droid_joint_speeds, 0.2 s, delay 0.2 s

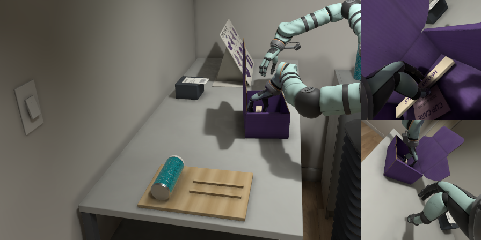R joints 33 111 -41 103 165 -47 -59, 448 -422 122, 14 8 -99, 63 77 15, 50, tips 12 8 105, 18 71 105, 4 70 105. L joints 87 6 -71 78 71 -104 116, 499 -152 39, 0 0 -100, -100 9 0, 20, tips 13 -23 105, 18 -55 105, 3 -56 105. Torso joints 223. Base. Camera 570 1243 666, 15 -89 -42, -99 -15 -5

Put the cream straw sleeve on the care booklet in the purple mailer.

[0.00, 0.00, 0.00, 0.00, 0.00, 0.00, 0.00, 0.38, 0.000, 0.000, 0.000, 0.000, 0.000, 0.000, 0.000, 0.000, 0.000, -0.03, -0.01, -0.03, -0.03, -0.05, 0.05, -0.02, 0.94, 0.000, 0.000, 0.000, 0.000, 0.000, 0.000, 0.000, 0.000, 0.000, 0.000, 0.000, 0.000, 0.00]
